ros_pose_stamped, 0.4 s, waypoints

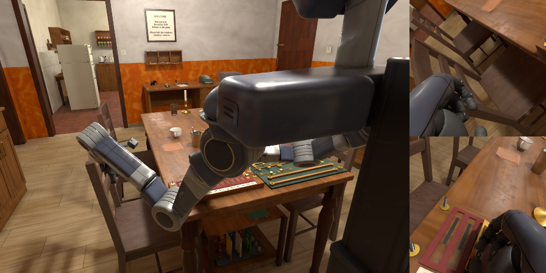R 541 163 808, 0 30 -95, 100 -1 -1, 2, tips 18 34 106, 18 57 108, 6 45 63, -10 43 56, -22 42 51. L 497 469 932, 0 0 -100, -99 14 0, 13, tips 17 -27 107, 17 -67 108, 6 -43 74, -10 -40 66, -21 -39 60. Base. Camera -293 396 1375, 88 -30 -36, -32 -95 -1
right_pose: {position: {x: 0.5409, y: 0.1626, z: 0.8077}, orientation: {x: -0.702, y: -0.696, z: -0.106, w: 0.110}}
right_gripper: {position: 0.0018}
right_thumb: {thumb_x: 0.0181, thumb_y: 0.0338, thumb_z: 0.1064}
right_index: {index_x: 0.0185, index_y: 0.0566, index_z: 0.1079}
right_middle: {middle_x: 0.0064, middle_y: 0.0447, middle_z: 0.0626}
right_ring: {ring_x: -0.0101, ring_y: 0.0433, ring_z: 0.0558}
right_little: {little_x: -0.0218, little_y: 0.0418, little_z: 0.0511}
left_pose: {position: {x: 0.4967, y: 0.4693, z: 0.9323}, orientation: {x: -0.654, y: 0.757, z: -0.001, w: 0.001}}
left_gripper: {position: 0.0131}
left_thumb: {thumb_x: 0.0172, thumb_y: -0.0270, thumb_z: 0.1067}
left_index: {index_x: 0.0173, index_y: -0.0668, index_z: 0.1080}
left_middle: {middle_x: 0.0062, middle_y: -0.0433, middle_z: 0.0742}
left_ring: {ring_x: -0.0098, ring_y: -0.0404, ring_z: 0.0663}
left_little: {little_x: -0.0214, little_y: -0.0389, little_z: 0.0599}
base: {forward: 0.0000, left: 0.0000, turn_left: 0.000}

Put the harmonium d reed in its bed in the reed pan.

right_pose: {position: {x: 0.5405, y: 0.1626, z: 0.8038}, orientation: {x: -0.687, y: -0.708, z: -0.121, w: 0.112}}
right_gripper: {position: 0.0002}
right_thumb: {thumb_x: 0.0188, thumb_y: 0.0425, thumb_z: 0.1024}
right_index: {index_x: 0.0202, index_y: 0.0470, index_z: 0.1022}
right_middle: {middle_x: 0.0064, middle_y: 0.0447, middle_z: 0.0625}
right_ring: {ring_x: -0.0102, ring_y: 0.0436, ring_z: 0.0556}
right_little: {little_x: -0.0214, little_y: 0.0418, little_z: 0.0511}
left_pose: {position: {x: 0.4966, y: 0.4685, z: 0.9326}, orientation: {x: -0.654, y: 0.757, z: 0.000, w: 0.001}}
left_gripper: {position: 0.0133}
left_thumb: {thumb_x: 0.0172, thumb_y: -0.0268, thumb_z: 0.1068}
left_index: {index_x: 0.0168, index_y: -0.0669, index_z: 0.1083}
left_middle: {middle_x: 0.0062, middle_y: -0.0437, middle_z: 0.0739}
left_little: {little_x: -0.0211, little_y: -0.0389, little_z: 0.0601}
base: {forward: -0.0001, left: -0.0001, turn_left: 0.000}
